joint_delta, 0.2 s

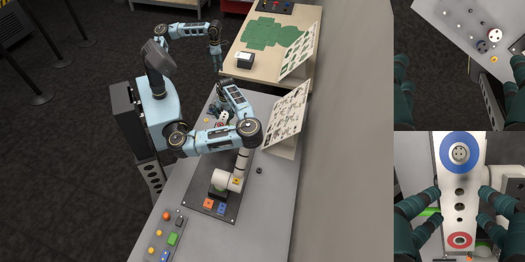R joints 106 25 -96 116 -77 85 -51, 356 -25 982, 0 0 -100, 77 -64 0, 40, tips 18 -28 131, 19 29 131, -19 29 131, -19 -28 131. L joints 129 67 -114 105 -73 99 -54, 438 326 1061, 0 0 -100, 0 -100 0, 112, tips 19 66 131, 19 -66 131, -19 -66 131, -19 66 131. Torso joints 667. Base. Camera 18 -739 1896, 15 59 -80, 95 -32 -6

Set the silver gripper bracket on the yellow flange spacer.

R496501497502494493506485t500511497i500481495m500482495r500518495 B500500500
